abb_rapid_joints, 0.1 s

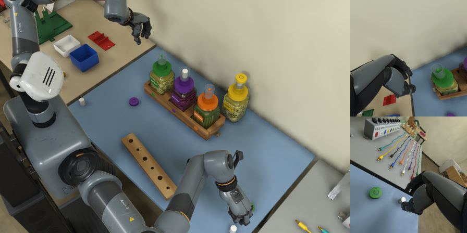R joints 114 114 -130 132 62 -92 126, 423 -488 103, -2 0 -100, 3 -100 0, 28, tips 17 24 123, 26 69 125, 6 69 124, -13 40 66. L joints 124 89 -99 111 -93 80 -112, 522 219 283, 1 -1 -100, -92 -39 -1, 26, tips 17 -25 124, 25 -67 125, 6 -67 124, -13 -40 66. Torso joints 549. Base. Camera -1 -706 1207, 35 47 -81, 81 -58 1
T_ROB_R: MoveAbsJ [113.8,114.1,-129.5,132.2,61.5,-92.3,126.5], vmax, fine, tool0;
T_ROB_R: g_MoveTo 28.5;
T_ROB_R: Set_thumb [17.0,23.9,123.5];
T_ROB_R: Set_index [25.5,68.9,124.5];
T_ROB_R: Set_middle [5.6,68.9,124.3];
T_ROB_R: Set_ring [-13.1,40.2,66.0];
T_ROB_L: MoveAbsJ [123.8,89.3,-99.2,111.0,-92.9,80.3,-111.8], vmax, fine, tool0;
T_ROB_L: g_MoveTo 25.6;
T_ROB_L: Set_thumb [16.9,-25.2,123.9];
T_ROB_L: Set_index [25.4,-67.4,124.7];
T_ROB_L: Set_middle [5.6,-67.3,124.2];
T_ROB_L: Set_ring [-13.1,-40.3,66.5];
Set_torso [548.5];
Set_base [0.0,0.0,0.0];

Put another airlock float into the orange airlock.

T_ROB_R: MoveAbsJ [110.5,111.5,-131.3,130.3,62.7,-91.4,135.9], vmax, fine, tool0;
T_ROB_R: g_MoveTo 30.4;
T_ROB_R: Set_thumb [17.0,23.0,123.9];
T_ROB_R: Set_index [25.6,70.3,123.8];
T_ROB_R: Set_middle [5.6,69.9,124.3];
T_ROB_R: Set_ring [-13.1,40.2,67.4];
T_ROB_L: MoveAbsJ [123.0,97.7,-99.4,114.8,-95.2,82.9,-112.4], vmax, fine, tool0;
T_ROB_L: g_MoveTo 25.9;
T_ROB_L: Set_thumb [16.9,-24.7,123.3];
T_ROB_L: Set_index [25.8,-67.4,124.7];
T_ROB_L: Set_middle [5.6,-67.4,124.2];
T_ROB_L: Set_ring [-13.3,-39.9,66.1];
